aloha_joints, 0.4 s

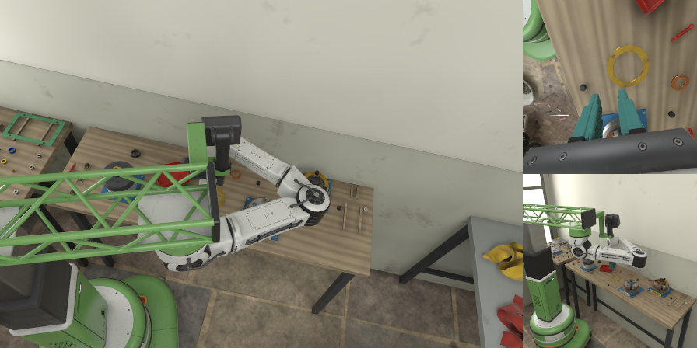R joints -10 82 -92 130 -98 93 -20, 417 291 137, 0 0 -100, 34 94 0, 26. Torso joints 421. Base. Camera 374 -378 1313, 16 52 -84, 98 -15 10
[-0.170, 1.426, -1.613, 2.269, -1.708, 1.632, -0.355, 0.28, 0.421, 0.000, 0.000, 0.000]

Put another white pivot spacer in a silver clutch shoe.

[-0.587, 1.435, -1.560, 2.138, -1.679, 1.654, -0.072, 0.28, 0.421, 0.000, 0.000, 0.000]
